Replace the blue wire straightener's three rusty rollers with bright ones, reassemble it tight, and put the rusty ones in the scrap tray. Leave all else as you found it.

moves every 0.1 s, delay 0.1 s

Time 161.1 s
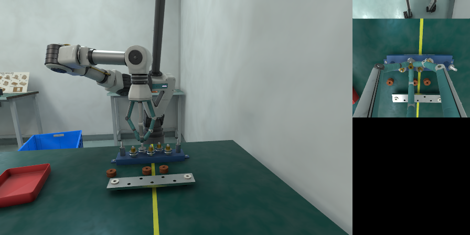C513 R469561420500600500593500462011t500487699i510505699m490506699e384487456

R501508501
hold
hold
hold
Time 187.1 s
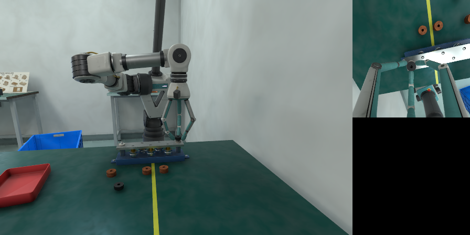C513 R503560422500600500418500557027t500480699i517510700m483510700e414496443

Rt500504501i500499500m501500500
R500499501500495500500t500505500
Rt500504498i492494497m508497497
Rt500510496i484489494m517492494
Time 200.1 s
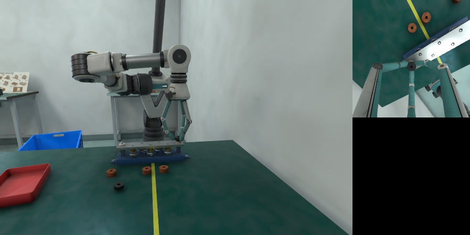C513 R503561422500600500451500587021t500483699i515509699m486509699e414495444

R501498501500575500500
R501499501500575500500e501489503
R501498502500575500500
R500498502500576500500i485492495m511490496e502487504
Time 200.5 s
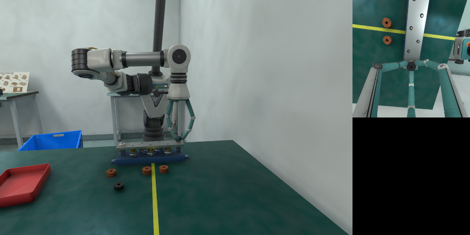C513 R503561422500600500537500593021t500483699i515509699m486509699e414491445

R501498502500576500500
R500498502500575500500e502488504
R501499502500575500500
R501499501500575500500e503486505
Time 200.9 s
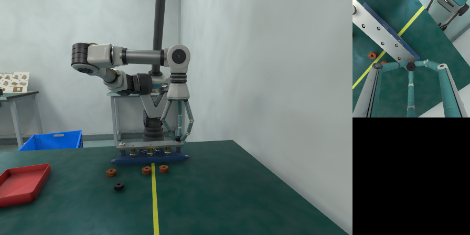C513 R503561422500600500596500528021t500482699i514509699m485508699e414486447

R501498501500575500500
R500498502500575500500t500513496i487491495m514491495
R501499502500576500500t500512496i488491495m513492495e505485506
R501499502500576500500
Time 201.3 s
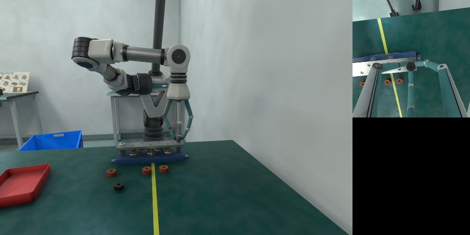C513 R503561422500600500582500443021t500483699i514509699m484508699e415481448

R501498502500575500500i487490494m514491494e507483507
R501499502500575500500i487490495m515490494
R501498501500575500500t500513496i485488494m517488493e507482509
R501498502500576500500t500515495i483487492m518487492
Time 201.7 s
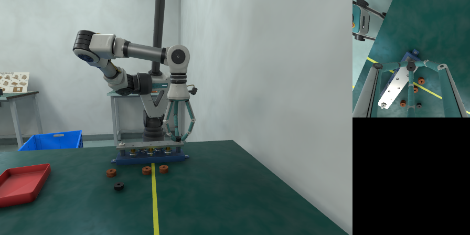C513 R503561422500600500507500400021t500483699i514509699m485508699e416475451

R501498502500576500500t500516495i482487492m519487492e509480511
R501499502500575500500
R501498502499575500500t500515495e512480512
R501498502499548500500t500507498i491493497m510493497
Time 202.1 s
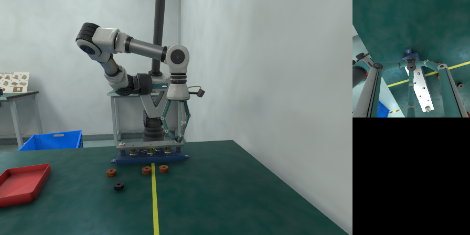C513 R503561422500600500434500425021t500483699i514509699m485509699e419468455

R501498502500501500500t500499500i500499500m500499500
R501498501500458500500t500499500i501500500m499500500e496515490
R501499501500434500500t500498500i500500499m498500500
R501499501500426500500t500498500i501499500m499501500e492522487
